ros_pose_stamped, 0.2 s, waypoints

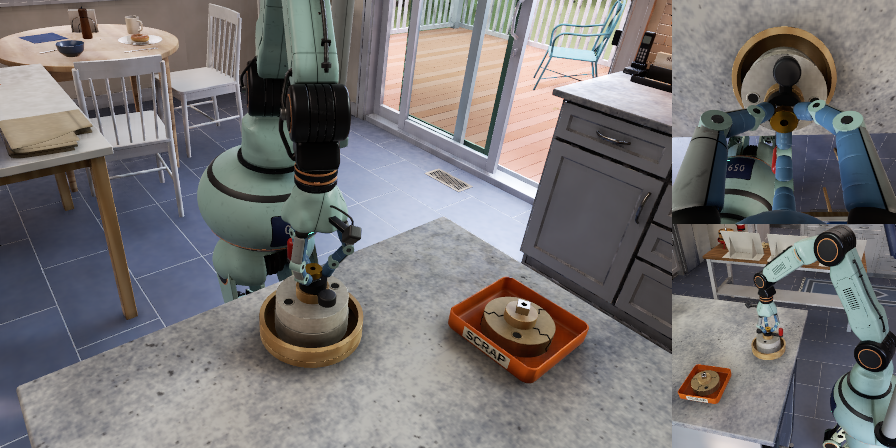R 442 -201 131, -1 0 -100, -53 -85 0, 24, tips 0 -20 146, 17 10 146, -17 10 147. Base. Camera 960 -570 617, -66 52 -53, 60 80 5
pose: {position: {x: 0.4422, y: -0.2010, z: 0.1310}, orientation: {x: -0.962, y: 0.274, z: 0.003, w: 0.000}}
gripper: {position: 0.0240}
thumb: {thumb_x: 0.0000, thumb_y: -0.0201, thumb_z: 0.1460}
index: {index_x: 0.0173, index_y: 0.0101, index_z: 0.1461}
middle: {middle_x: -0.0171, middle_y: 0.0102, middle_z: 0.1465}
base: {forward: 0.0000, left: 0.0000, turn_left: 0.000}

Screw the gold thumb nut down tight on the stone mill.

pose: {position: {x: 0.4425, y: -0.2006, z: 0.1315}, orientation: {x: -0.870, y: 0.493, z: 0.003, w: -0.001}}
gripper: {position: 0.0093}
thumb: {thumb_x: 0.0000, thumb_y: -0.0118, thumb_z: 0.1425}
index: {index_x: 0.0057, index_y: 0.0030, index_z: 0.1404}
middle: {middle_x: -0.0048, middle_y: 0.0028, middle_z: 0.1405}
